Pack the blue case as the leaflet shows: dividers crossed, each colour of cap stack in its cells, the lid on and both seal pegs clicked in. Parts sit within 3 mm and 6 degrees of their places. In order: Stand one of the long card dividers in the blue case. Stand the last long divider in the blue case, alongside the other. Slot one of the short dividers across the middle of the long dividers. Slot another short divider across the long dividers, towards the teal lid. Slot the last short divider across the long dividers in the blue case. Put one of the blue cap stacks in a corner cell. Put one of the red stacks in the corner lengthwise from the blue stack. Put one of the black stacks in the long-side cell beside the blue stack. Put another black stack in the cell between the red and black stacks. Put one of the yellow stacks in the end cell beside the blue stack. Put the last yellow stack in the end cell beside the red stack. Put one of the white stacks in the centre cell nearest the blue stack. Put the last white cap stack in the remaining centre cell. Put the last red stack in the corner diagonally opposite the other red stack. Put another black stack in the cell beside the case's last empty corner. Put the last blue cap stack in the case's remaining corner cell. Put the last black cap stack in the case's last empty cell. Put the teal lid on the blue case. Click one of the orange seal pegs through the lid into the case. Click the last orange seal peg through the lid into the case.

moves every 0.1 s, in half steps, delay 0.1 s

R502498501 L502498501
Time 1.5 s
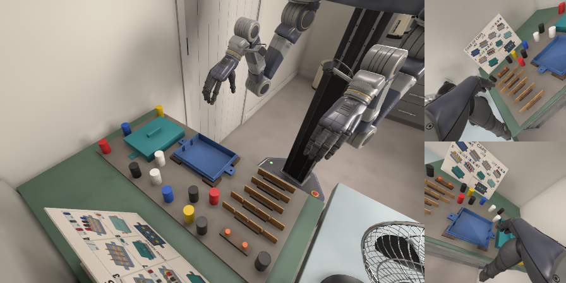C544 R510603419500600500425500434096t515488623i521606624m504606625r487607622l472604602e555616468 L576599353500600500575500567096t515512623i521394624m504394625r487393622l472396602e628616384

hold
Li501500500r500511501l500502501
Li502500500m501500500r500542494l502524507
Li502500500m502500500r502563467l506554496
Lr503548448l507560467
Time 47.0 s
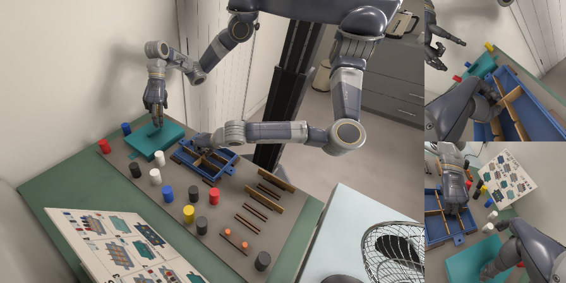C544 R452621412500600500494500400096t515488623i523606624m506606625r490540566l479539559e480616491 L494652389490599504574510433001t515463624i523447626m505448626r490457556l479461553e593597356

L504494501t500508500i500491500m500489500r500501502l500500502
L502476501t500513500i500486500m500485500r500502504l500500503
L504462499500498500500t500509500m501488499r500501503
L519464485500484500500r500501506l500500502
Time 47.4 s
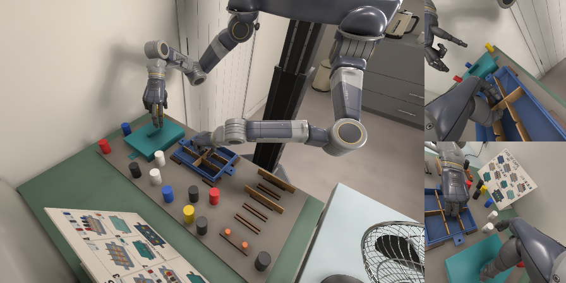C544 R452621412500600500494500400096t515488623i523606624m506606625r490540566l479539559e480616491 L494649389490599503574510433024t514473624i523434625m505434626r490459559l479461555e593596355

L538476468501468498500m501498500l500500502e553488481
L554488452501454498500r500501505e576490482
L566494441501444498500r500500502l501500502e587494487
L570496438503438497500r500500501
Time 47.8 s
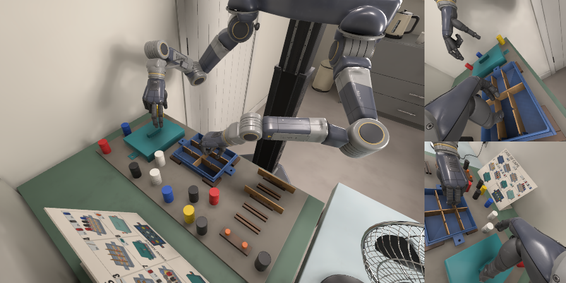C544 R452621412500600500494500400096t515488623i523606624m506606625r490540566l479539559e481616491 L503645381491600501589509456030t514476624i523431626m506431625r490460565l478461558e603593351

L570498438503436495500
L570500438503436495500
L570500438503438495500
L569498436503438493500e560524529
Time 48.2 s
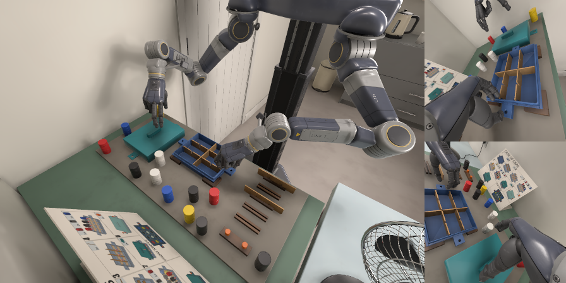C544 R452621412500600500494500400096t515488623i523606624m506606625r490540566l479539559e480616491 L518644367493600500600507502030t514476624i523431626m506431625r490460566l479461559e623596353

L571500436503436493500e551522531
L571500436501436494500e545524533
L569500436501438494500e534524531
L568502439503440495500e525522529
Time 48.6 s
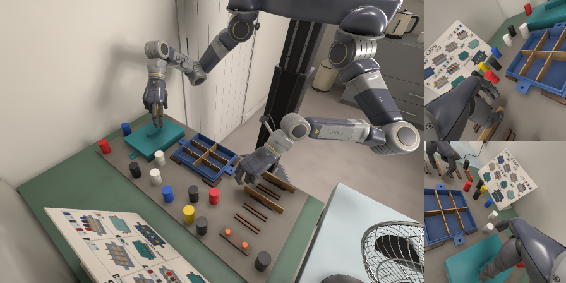C544 R452621412500600500494500400096t515488623i523606624m506606625r490540566l479539559e481616491 L533644353497600499588503548030t514476624i523431626m506431625r490460566l479461559e636601361

L563506444503444495500e518520524
L548508458501456496500e508516517
L530510472501472496500
L515508486499486496500
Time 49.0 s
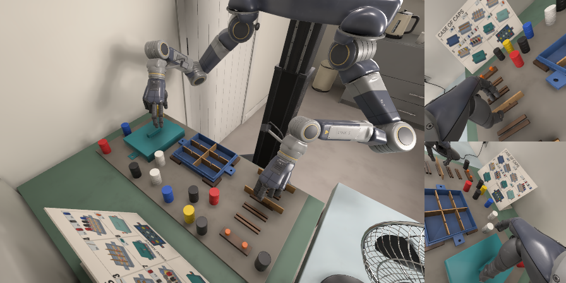C544 R452621412500600500494500400096t515488623i523606624m506606625r490540566l479539559e480616491 L545645342499600500565501576030t514476624i523431626m506431625r490460566l479461559e641606366

L506504499500496498500
hold
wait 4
L500500500
hold
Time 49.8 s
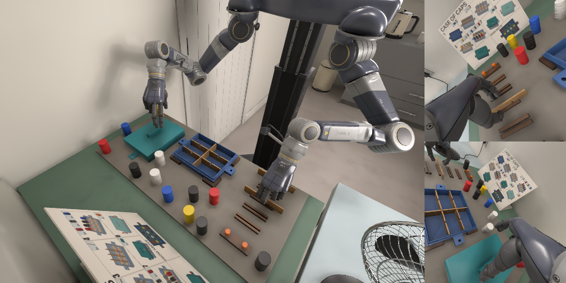C544 R452621412500600500494500400096t515488623i523606624m506606625r490540566l479539559e480616491 L546646341500600500562500578030t514476624i523431626m506431625r490460566l479461559e641607367

hold
hold
L500512502t501496500i500505500m500505500
L499524502
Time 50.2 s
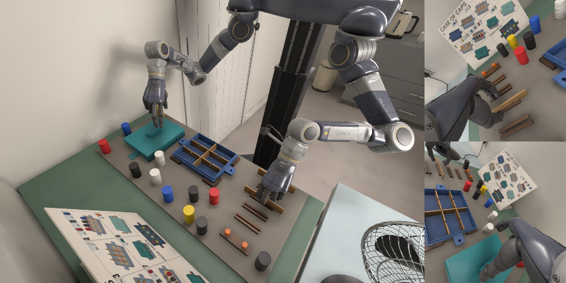C544 R452621412500600500494500400096t515488623i523606624m506606625r490540566l479539559e480616491 L546647341500600500562500578030t515475624i523431626m506431625r490460566l479461559e640607367

L499528502500498502500i500506500m500505500
L500524502t500497501i500506500m500505500
L501514504t500497501i500506500m500505500
L502504501t500496500i500506500m500506500
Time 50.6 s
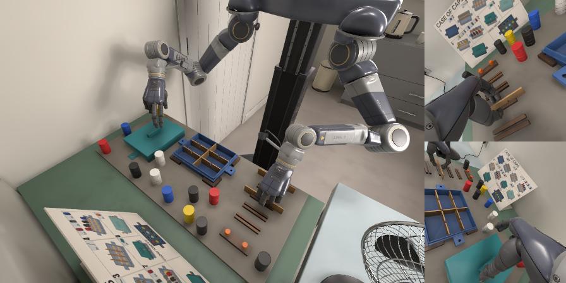C544 R452621412500600500494500400096t515488623i523606624m506606625r490540566l479539559e480616491 L545653341500600500561500579017t515471625i524439626m506438626r490460566l479461559e640609369

Lt500494500i500506500m500506500
Lt500494500i500506500m500506500
L500498502t500495500i500506500m500506500
Lt500494499m500505499
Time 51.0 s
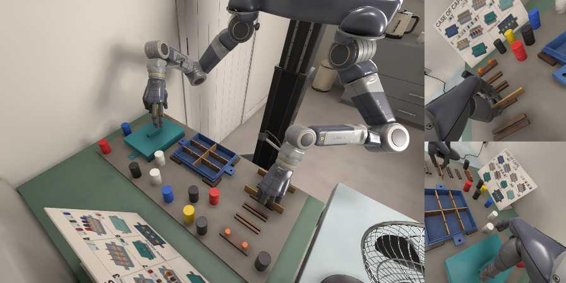C544 R452621412500600500494500400096t515488623i523606624m506606625r490540566l479539559e480616491 L545653341500600500561500579004t515464625i524446626m506445626r490460566l479461559e641609370

Lt500494499i500502499m500501499
Lt500496498i499505498m500503498
Lt501489496i498508497m500507497r500500498l500499499
L502496501t502482493i497511496m499510495r500500497l500500498
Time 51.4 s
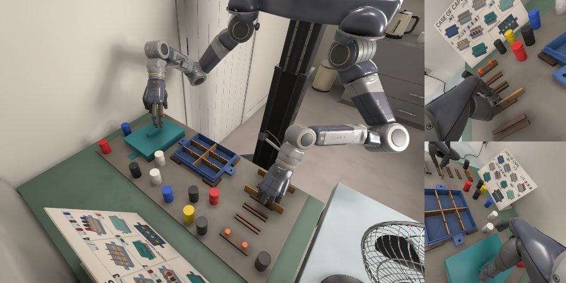C544 R452621412500600501494500400096t515488623i523606624m506606625r490540566l479539559e480616491 L545653341500600500561500579000t515463624i524449626m506447625r490460566l479461559e640609370

L503478503t502479492i497511496l501500497
L499456506500502500500r500500497l501500497
L484434520500514500500r500500497e486470466
L463426535500528500500i497509496r500500497l500500498e474460453
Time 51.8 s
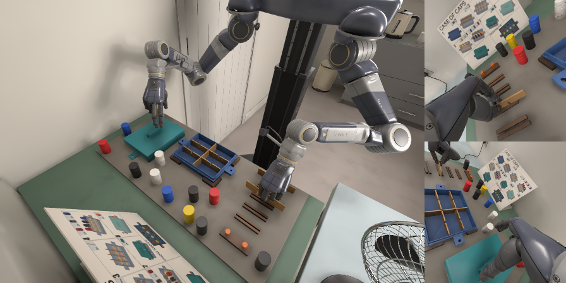C544 R452621412500600500494500400096t515488623i523606624m506606625r490540566l479539559e480616491 L545646342500600500563500578000t515462624i524450626m506449625r491460562l479461555e640608368

L439448554500544500500r500500497l500500498e460464454
L424478569500556500500e450474461
L420492577500562500500r499499498l500499498e442478464
L418496577500562500500e434478466
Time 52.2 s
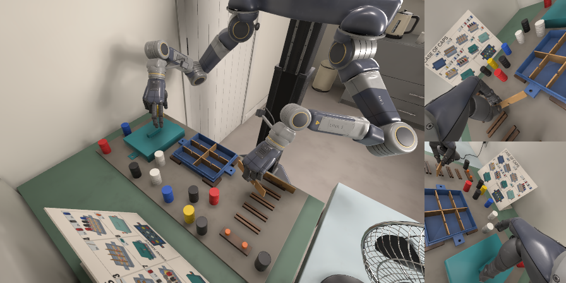C544 R452621412500600501494501400096t515488623i523606624m506606625r490540566l479539559e481616491 L531637354500600500586500551000t514462624i523451625m506449625r491460559l479461553e632601359

L418498577500562502500e427476470
L420500577500562502500t504479492i499508497r500499499l500499499
L419500575500562502500
L417500575500562502500
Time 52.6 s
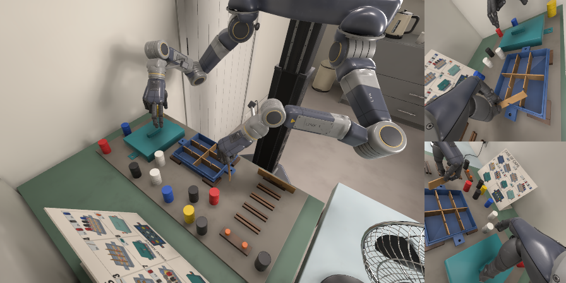C544 R452621412500600501494500400096t515488623i523606624m506606625r490540566l479539559e480616491 L513637371500600500600500506000t514462624i524451625m506449625r490459557l478459551e616596352

L420500577500560502500r500499499l500499499
L419498575500560502500e397478508
L422500572500560502500e395478517
L427502567500554502500
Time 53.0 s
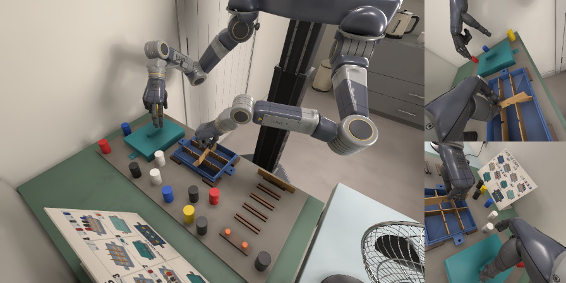C544 R452621412500600501494500400096t515488623i523606624m506606625r490540566l479539559e480616491 L495637387500600500592500461000t515462624i524451625m506448625r490458556l478458551e595591352

L448508549500540502500
L470512530500524502500
L489510513500510502500
hold
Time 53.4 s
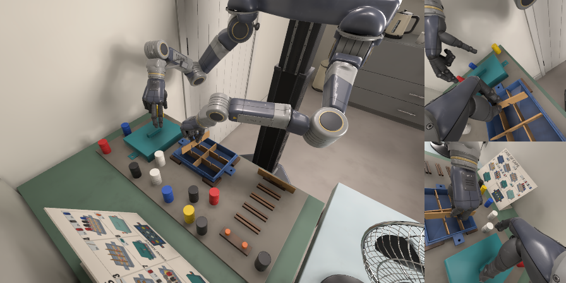C544 R451621412500600500494500400096t515488623i523606624m506606625r490540566l479539559e480616491 L484639397500600500579500438000t515462624i524451625m506448625r490458556l478458550e578589358

hold
hold
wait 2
L504498499
hold
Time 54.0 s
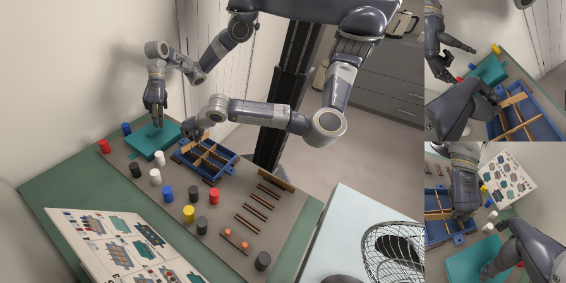C544 R451621412500600500494500400096t515488623i523606624m506606625r490540566l479539559e480616491 L484639397500600500579500438000t515462624i524451625m506448625r490458556l478458550e578590358

L504498499t505478491r500499500
L504498499
hold
hold
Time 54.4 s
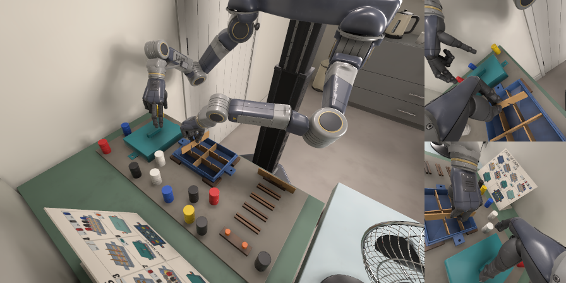C544 R452621412500600500494500400096t515488623i523606624m506606625r490540566l479539559e480616491 L484639397500600500579500438000t515462624i524451625m506448625r490457556l478458550e578590358

Ll501501502
Li497507498
Ll501501502
Ll501501501
Lt503481492i497510496l501501501
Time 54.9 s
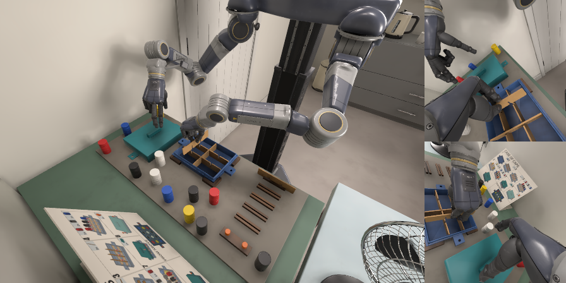C544 R452621412500600500494500400096t515488623i523606624m506606625r490540566l479539559e480616491 L485639397500600500579500438000t516461624i524448626m506448625r490457556l479459552e578590358

Li497511496l501501501
hold
hold
hold
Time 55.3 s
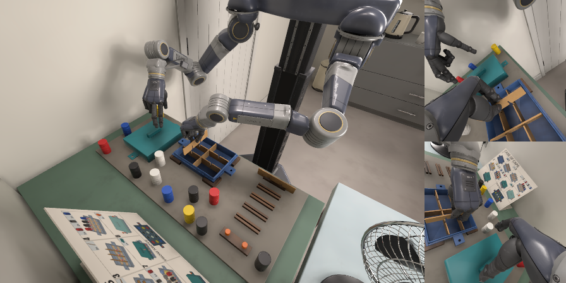C544 R451621412500600500494500400096t515488623i523606624m506606625r490540566l479539559e480616491 L485639397500600500579500439000t516461624i524448626m506448625r490457557l479461553e578590358

L502502500505502505500
L504504499511504512500
L504506499509504512500
L504508501506504509500
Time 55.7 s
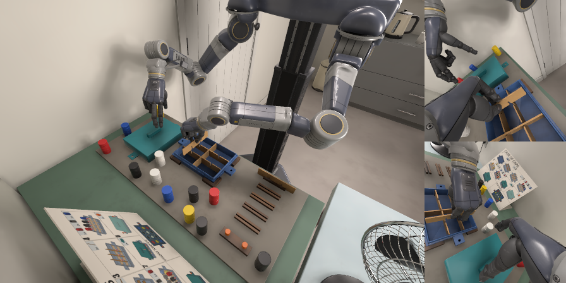C544 R451621412500600500494500400096t515488623i523606624m506606625r490540566l479539559e480616491 L484640397496600504578506438000t516461624i524449626m506448625r490457557l479461553e580593358

L502512501
L502520501
L502524501
L504528501e499508506
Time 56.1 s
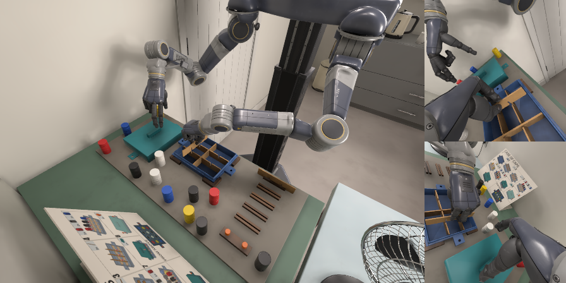C544 R452621412500600500494500400096t515488623i523606624m506606625r490540566l479539559e480616491 L484643397492599507576511436000t516461624i524449626m506448625r490457557l479461553e582596359

L504530499e499506506
L502528500
L502524501
L502520501
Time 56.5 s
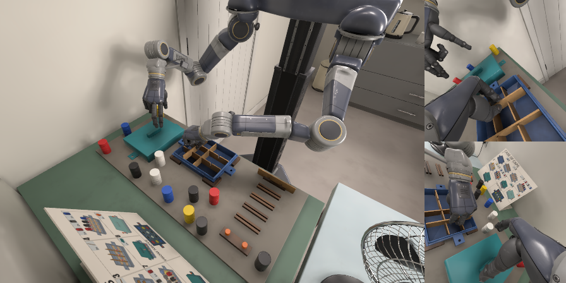C544 R452621412500600500494500400096t515488623i523606624m506606625r490540566l479539559e481616491 L484649397492599507576511436000t516461624i524449626m506448625r490457557l479461553e582598361

L504510501
hold
L504502499
hold
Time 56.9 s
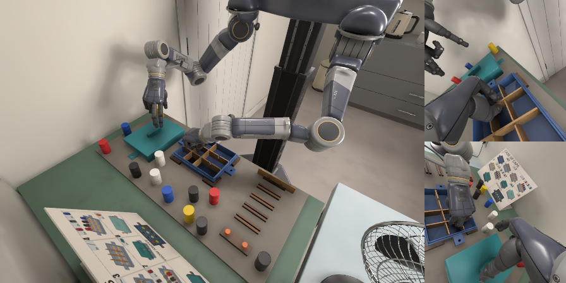C544 R452621412500600500494500400096t515488623i523606624m506606625r490540566l479539559e481616491 L484652397492599507577511437000t516461624i524449626m506448625r490457557l479461553e583599362

hold
Lt502486494i498508497m500506496l500501501
L502504501t501495498i499503499m500502499
Lt500501500i500499500m500499500l500499500
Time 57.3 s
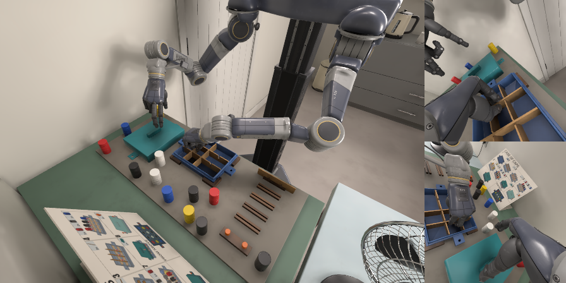C544 R452621412500600500494500400096t515488623i523606624m506606625r490540566l479539559e481616491 L484652397492599507576511436000t516461624i524449626m506448625r490457557l479461553e583600362

L504502499t500501500i500496501m500498500l500499499
L504500499t500502500i500495501m500496500
L504496499t500503500i500494501m500495501
L504478501t500513500i500482498m500488500r500502503l501500503
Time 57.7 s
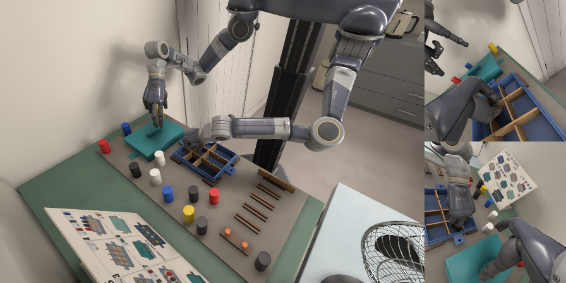C544 R452621412500600500494500400096t515488623i523606624m506606625r490540566l479539559e481616491 L484652397492599507576511436002t515464624i524448626m506446625r490457556l479460553e583600362

L506460499500498500500t500513500i501479498m500487500r500501503
L524456490500486500500t500508500i500485499m500490500r500502506l501501503
L548464478500472498500t500502500i500496500r500501505l500501503e556490468
L578476465501456496500r500500504e589498467
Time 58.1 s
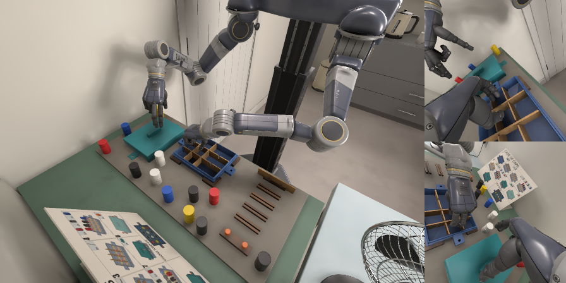C544 R451621412500600500494500400096t515488623i523606624m506606625r490540566l479539559e481616491 L486646396492599507579510440031t515476624i524429625m506432625r490459560l479461556e585598359

L599486456501444496500r500500502e612510480
L606494454501440496500i500501500r500500502l500500501e621524498
L606498454501438496500e617532515
L606500454501436494500l500499501e610536531
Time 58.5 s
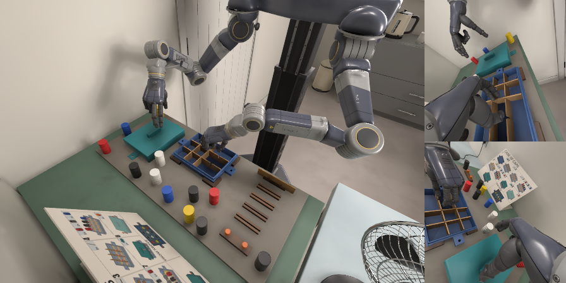C544 R452621412500600500494500400096t515488623i523606624m506606625r490540566l479539559e481616491 L505642387493600504596508474031t515476624i524430625m506431625r490459564l479462558e608600355

L606500452501436494500r500501501e603536545
L606500452501438494500e595532554
L608500452500438492500e586526558
L608500452500438492500e578520562
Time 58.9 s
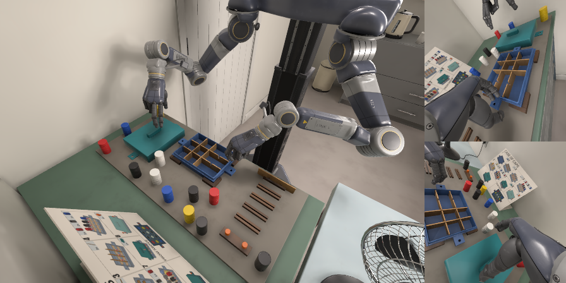C544 R452621412500600500494500400096t515488623i523606624m506606625r490540566l479539559e480616491 L528642376494600502598506521030t515476624i524430626m506431625r490460566l478461559e632608364

L606502452500438492500e572516563
L604508453500440492500e564510561
L597512457498444492500e555504557
L571520469499458494500e537502543
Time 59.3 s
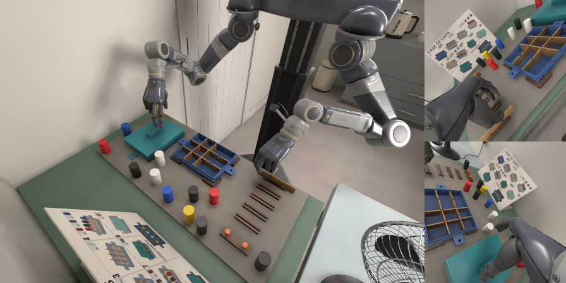C544 R452621412500600500494500400096t515488623i523606624m506606625r490540566l479539559e480616491 L551642365497600500578502563030t515476624i524430626m506431625r490460566l478461559e649611378

L543524482501476496500
L520518491501490496500
L507506496500496498500
hold
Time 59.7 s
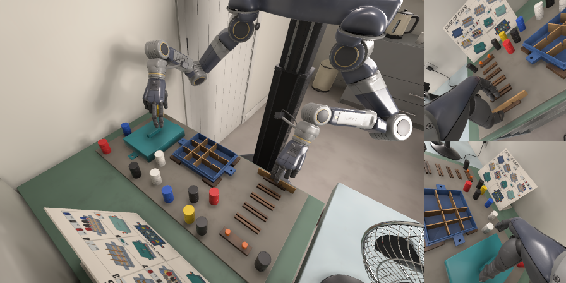C544 R452621412500600500494500400096t515488623i523606624m506606625r490540566l479539559e480616491 L561646360500600500562500578030t515476624i524430626m506431625r490460566l478461559e656611385

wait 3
L500500502
hold
hold
L500500502
hold
hold
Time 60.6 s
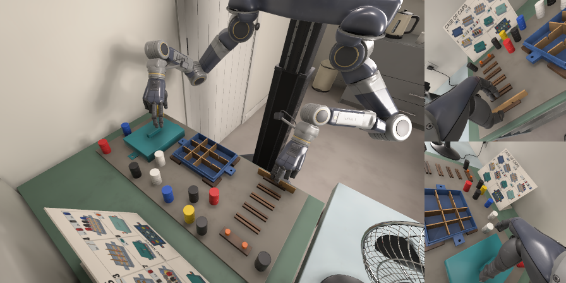C544 R452621412500600500494500400096t515488623i523606624m506606625r490540566l479539559e480616491 L561646360500600500562500578030t515476624i524430626m506431625r490460566l478461559e655611385

R506504482t500504501i500493501m500496500 L500512502t500497500i500505500m500504500
R509508459500502498500t500512501i500485501m500488500 L500526502t500496500m500505500
R514514431i500486500m500488500 L502530501i500506500m500505500
R519520407498504500500t500512500i501489500m500488500 L500526502t500497500i500506500m500505500
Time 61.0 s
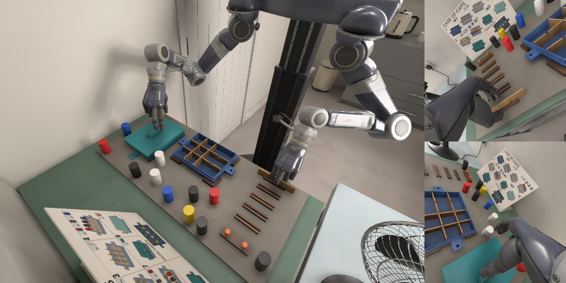C544 R453622405501600501493501400085t515496624i523593626m506598625r490540566l479539559e480615488 L561650361500600500562500578023t515473624i524435626m506435625r490460566l478461559e655612386

R522526394t500512500m500488500 L500516502t499497500i500506500m500505500
R523526388498504500500t500506500i500494500m500490500 Lt499497500i500506500m500505500
R525524387498506500500t500506500m500495500 Lt500496501i500506500m500505500
R525524387i500499500m500499500e491472426 Lt500496501i500506500m500505500
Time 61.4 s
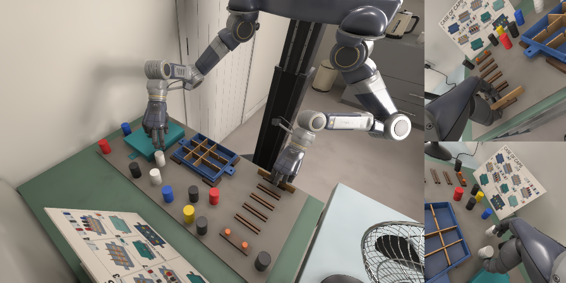C544 R457628382501600500491500400062t515508624i524584625m506584625r490540566l479539559e477612475 L561653361500600500562500578013t515470624i524442626m506441625r490460566l478461559e656612387

R522526386498504500500t500510500i500497500m500497499r500500498l500500499e494468421 Lt500495500i500506500m500505500
R521526388498506500500t500502500i500498500m500498500r500501500l500499500e503466417 Lt500493500m500505500
R522526394t500499500i500499500m500499500r500500501l500500501 Lt500493500i500502499m500505500
R520526403499504502500r500500501l500500501 Lt500494500m500501500
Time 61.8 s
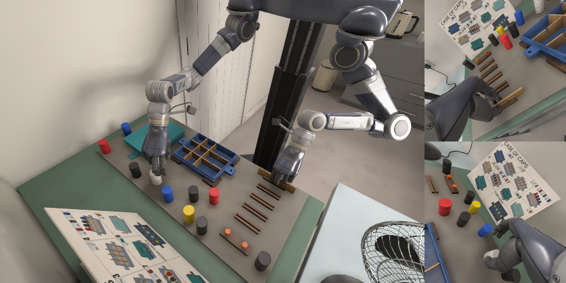C544 R461634357501600501488501401053t515514624i524581625m506582625r490540565l479539559e476606458 L561653360500600500562500579001t515463625i524447627m506447626r490460566l478461559e656612387

R516524428 Lt500495498i499506498m500503498
R510518456496502501500 L503496503t501488495i498510497m500507496r500499498l500500499
R504510483 L500478502t502482492i496513495m499510494r500500497l501500497
R501502498 L497456503500502500500t502480492i495514495m499511494
